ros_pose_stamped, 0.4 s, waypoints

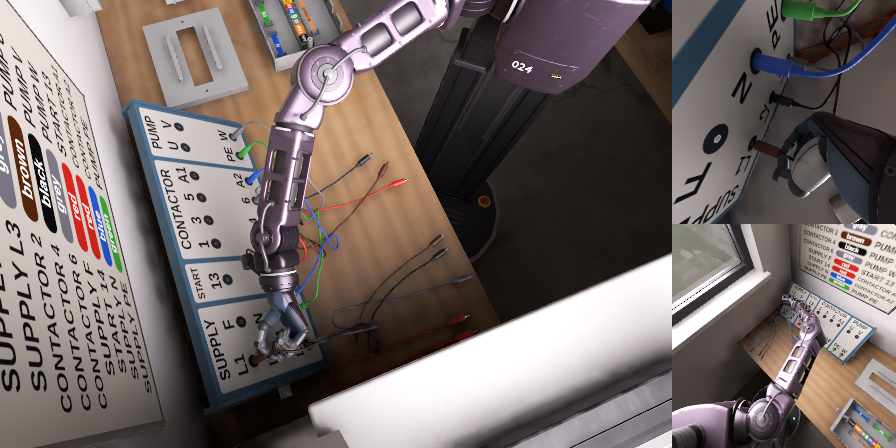R 735 -290 185, 99 -12 0, 10 82 -56, 0, tips 14 32 90, 16 45 91, 6 36 57, -8 33 51, -18 33 46. Base. Camera 750 -201 958, -33 -7 -94, -32 95 4
pose: {position: {x: 0.7351, y: -0.2896, z: 0.1854}, orientation: {x: -0.166, y: 0.688, z: -0.249, w: 0.661}}
gripper: {position: 0.0000}
thumb: {thumb_x: 0.0138, thumb_y: 0.0324, thumb_z: 0.0896}
index: {index_x: 0.0157, index_y: 0.0452, index_z: 0.0915}
middle: {middle_x: 0.0057, middle_y: 0.0363, middle_z: 0.0574}
ring: {ring_x: -0.0083, ring_y: 0.0334, ring_z: 0.0511}
little: {little_x: -0.0178, little_y: 0.0330, little_z: 0.0465}
base: {forward: 0.0000, left: 0.0000, turn_left: 0.000}

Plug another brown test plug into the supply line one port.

pose: {position: {x: 0.7420, y: -0.3064, z: 0.1730}, orientation: {x: -0.162, y: 0.694, z: -0.250, w: 0.656}}
gripper: {position: 0.0001}
thumb: {thumb_x: 0.0192, thumb_y: 0.0575, thumb_z: 0.0696}
index: {index_x: 0.0226, index_y: 0.0204, index_z: 0.0687}
middle: {middle_x: 0.0057, middle_y: 0.0364, middle_z: 0.0537}
ring: {ring_x: -0.0082, ring_y: 0.0344, ring_z: 0.0479}
little: {little_x: -0.0169, little_y: 0.0340, little_z: 0.0439}
